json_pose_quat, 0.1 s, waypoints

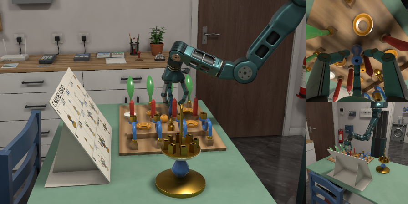R 513 -183 80, 0 0 -100, -17 98 0, 44, tips 0 -30 152, 26 15 152, -26 15 152. Base. Camera 718 1241 571, -8 -94 -32, -100 9 -1
{"arm": {"position": [0.513, -0.183, 0.080], "rotation": [0.002, 0.087, -0.996, 0.000], "gripper": 0.044, "thumb": [0.000, -0.030, 0.152], "index": [0.026, 0.015, 0.152], "middle": [-0.026, 0.015, 0.152]}, "base": [0.000, 0.000, 0.000]}

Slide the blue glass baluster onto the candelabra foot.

{"arm": {"rotation": [0.001, 0.087, -0.996, 0.000], "gripper": 0.035, "thumb": [0.000, -0.026, 0.152], "index": [0.022, 0.013, 0.152], "middle": [-0.022, 0.013, 0.152]}}
